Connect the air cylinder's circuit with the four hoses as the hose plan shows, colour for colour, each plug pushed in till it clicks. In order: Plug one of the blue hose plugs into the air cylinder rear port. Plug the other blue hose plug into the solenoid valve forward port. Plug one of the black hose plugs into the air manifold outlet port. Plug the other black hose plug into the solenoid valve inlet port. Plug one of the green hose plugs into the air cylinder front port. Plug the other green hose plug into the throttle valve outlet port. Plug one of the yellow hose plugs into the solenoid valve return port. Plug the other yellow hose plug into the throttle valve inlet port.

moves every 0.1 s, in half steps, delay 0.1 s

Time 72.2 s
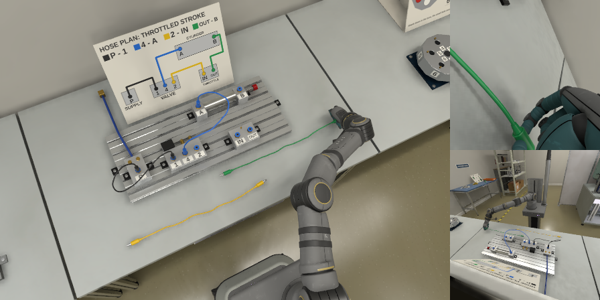C568 R611795402524596515461495592002t515528590i517548591m506537553e563732314

R458456509505520539500t501506498
R447458510505520541500i500493496
R440460512503520540500
R432460512503520540500
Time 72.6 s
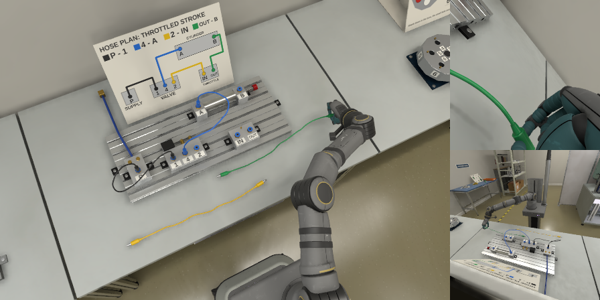C568 R602788403503599517475485596003t515527590i515548592m506537553e562727313

R427462514503522538500
R421464515503522538500e463476491
R418466516503520538500e462480489
R414466517505520541500
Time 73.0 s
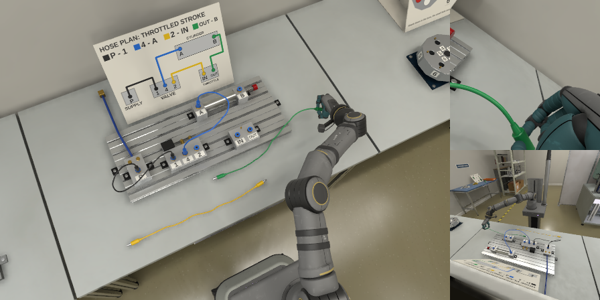C568 R589782406482596519492479597003t515527590i515548592m506537553e557722312

R410470518505520541500
R407472519505520541500
R405474520503520538500
R405476520503522538500
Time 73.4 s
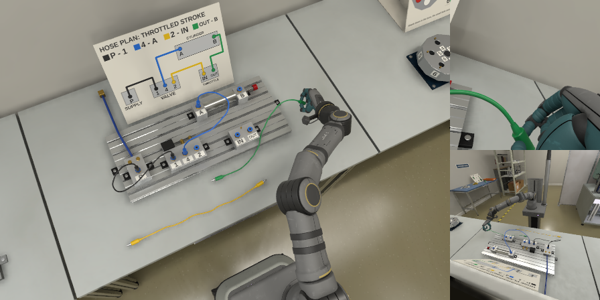C568 R572776409462589526509476597003t515527590i515548592m506537553e551718310

R403480520503522540500
R405482520505522541500
R406486523505520539500
R408488523505520539500e470504489
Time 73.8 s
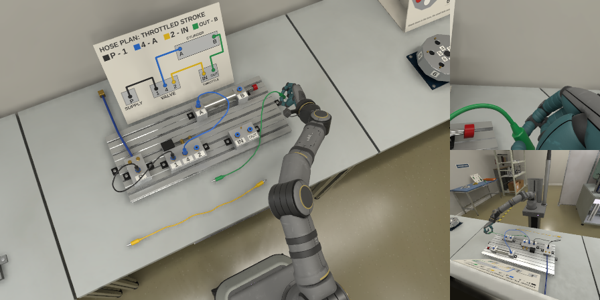C568 R555772413446577534528478594003t515527590i515548592m506537553e546715307

R410492522503520538500e469510491
R414496523503520540500
R420498525505522541500
R424504524505522541500
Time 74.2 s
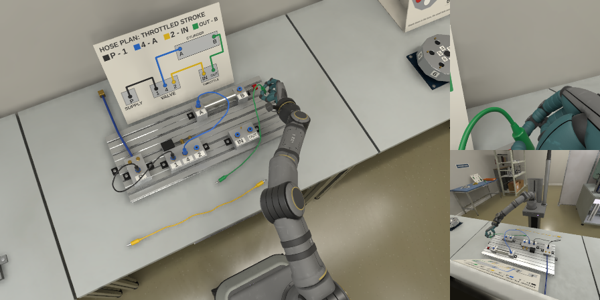C568 R539771418434562543543485589003t515527590i515548592m506537553e541716305

R429508523505522539500
R437512523503522538500t500506497
R446516522504520537500
R457516521503516532500
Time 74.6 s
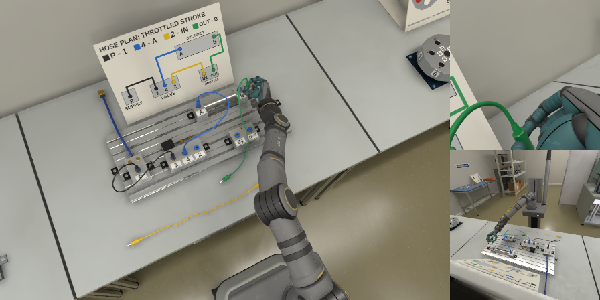C568 R526772422428544553557495582003t515527590i515548591m506537553e538720305

R468516518503512524500t501507497
R482512511502508513500t501506498
R493506504
hold
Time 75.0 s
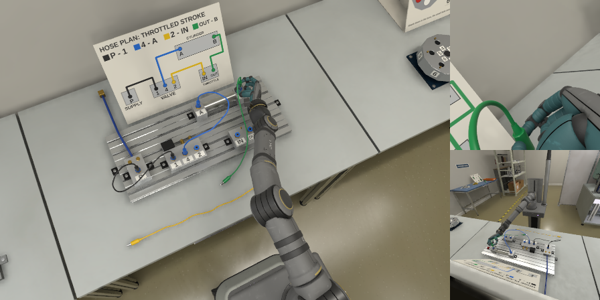C568 R521774425426533559563501578003t515527590i515547591m506537553e536727306

hold
hold
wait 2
R503502503
R505504504
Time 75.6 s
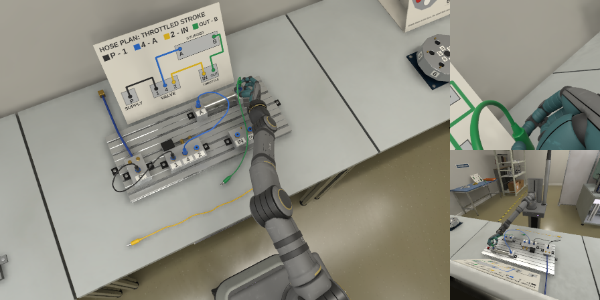C568 R521774425427533559563501578003t515527590i515547591m506537553e536727306

R507508504
R506508502
R504508501
R500508500
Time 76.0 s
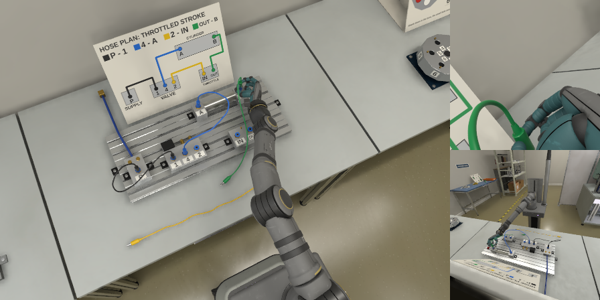C568 R522775426427533559563501578003t515527590i515547591m506537553e537729306

R500506500
R500504500
hold
hold
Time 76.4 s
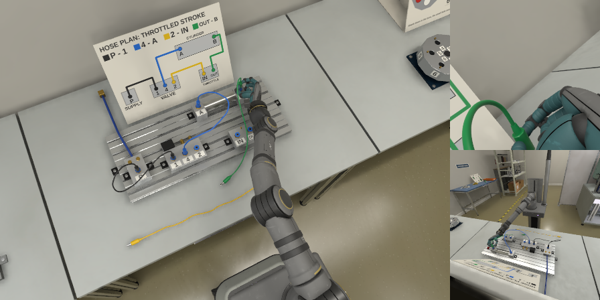C568 R522776426427533559563501578003t515527590i515547591m506537553e537729307

R501508498t501508497i502492496
R501514498t501511495i502489493
R499518496t501513494i502488492
R499520496t502516492i502486490
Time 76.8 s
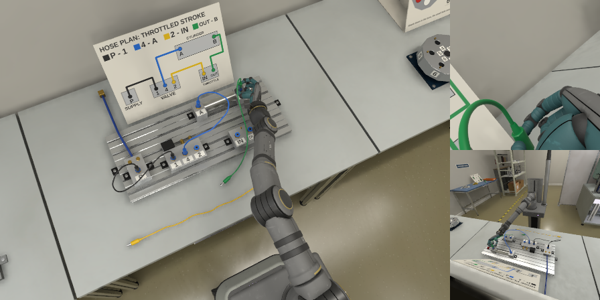C568 R522777426427533559563501578002t515527590i517547591m506537553e537730307

R499524496t502518490i502484488
R497526497t503519489i503481485
R497530495t503521488i505479483e493520496
R498532493t502522485i505477481e492520498
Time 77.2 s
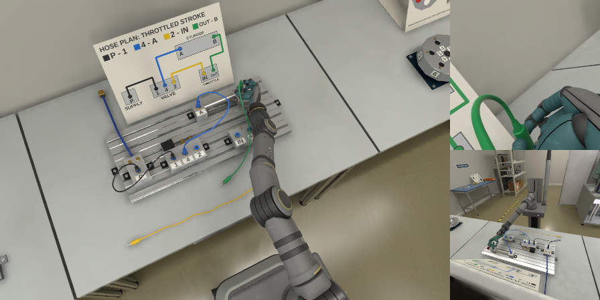C568 R521779425426532560563501578001t516529589i516548592m506537553e536731307

R498530493e492518498
Rt501521486
hold
hold
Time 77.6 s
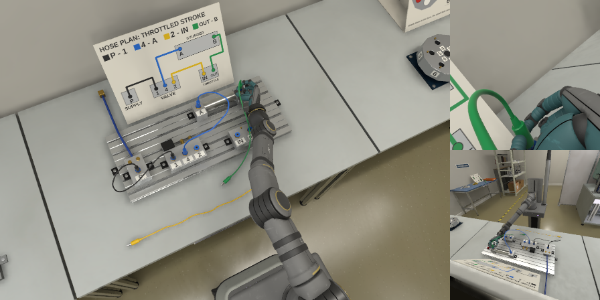C568 R521780425426532560563500578000t518531588i516549592m506537553e536733306

hold
R497526495
R498528493
hold
R498528493
hold
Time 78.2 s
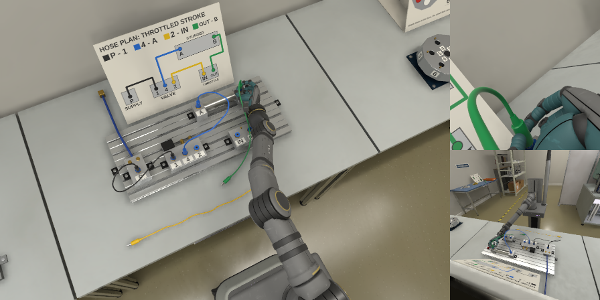C568 R521780425426532560563500578000t519532588i516550592m506537553e536733306

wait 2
R496528493
R496530493
R496530493
R496528493
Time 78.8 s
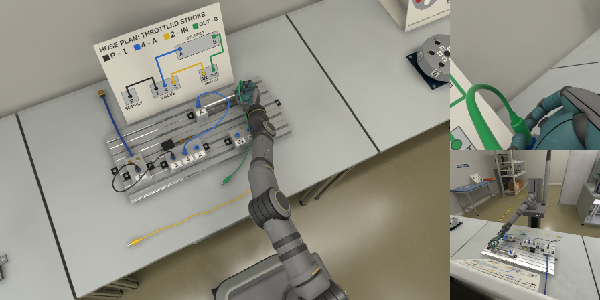C568 R521781425426532560563500578000t519532588i516550592m506537553e536734306

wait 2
R499512496
R501504498500500500500t499515491i503479486
R502502501t500506497i501492496
Rt501500500i500500501
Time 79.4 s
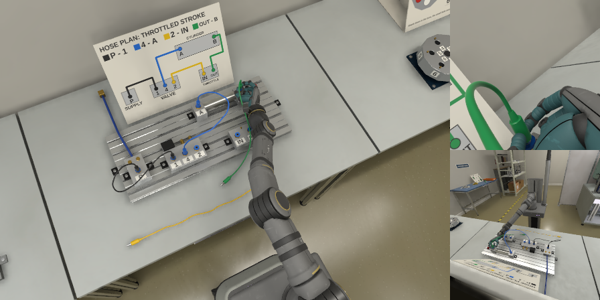C568 R521781425426533559563500578000t519532588i516550592m506537553e536734306

Rt501499500i500501500
Rt500498500i500501500
Rt500498500i500501499
Rt499494501i500505499m500500501
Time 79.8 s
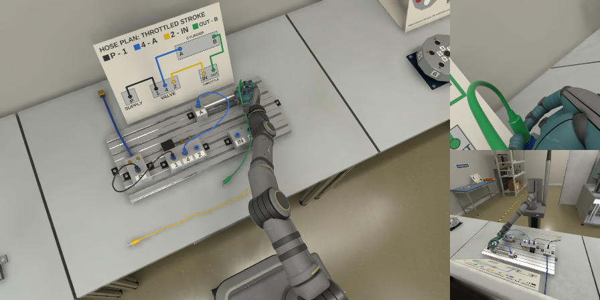C568 R521782425426532559563500578003t520530589i516553593m506537553e536734306

Rt496490501i499507498m500499505
Rt495493502i498505499m500499507
Rt496496501i499502499
R500498500i499499500m499500505
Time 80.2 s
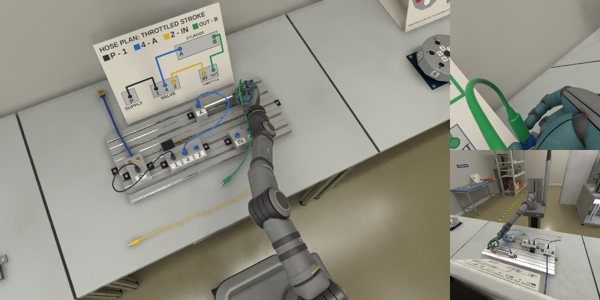C568 R521782425426532560563500578013t517522590i515559592m506536557e536734306

R504494501498500501500
R507486504t499500500
R507468504
R506454502
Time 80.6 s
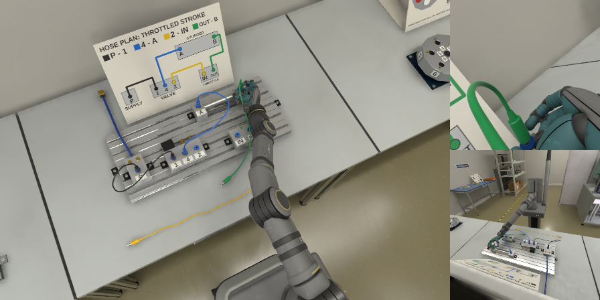C568 R521781425426532559563501578013t515521590i514558592m505536562e536733306

R502460501m500500501
R500476500
hold
Rt500503500i500497500
